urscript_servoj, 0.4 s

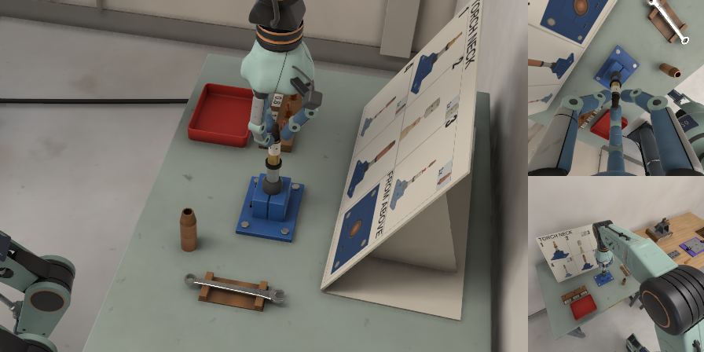R joints 13 26 75 2 68 167, 539 -122 158, 1 0 -100, -100 1 -1, 16, tips 0 -16 147, 14 8 147, -14 8 147. Torso joints 224. Camera 526 -1018 907, 0 73 -68, 100 3 4
servoj([0.2233, 0.4575, 1.3157, 0.0381, 1.1933, 2.9203])
rq_move(226)
set_thumb([0.000, -0.016, 0.147])
set_index([0.014, 0.008, 0.147])
set_middle([-0.014, 0.008, 0.147])
set_torso([0.224])

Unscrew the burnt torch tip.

servoj([0.2239, 0.4595, 1.3129, 0.0389, 1.1972, 2.9186])
rq_move(255)
set_thumb([0.000, -0.011, 0.147])
set_index([0.009, 0.005, 0.147])
set_middle([-0.009, 0.005, 0.147])
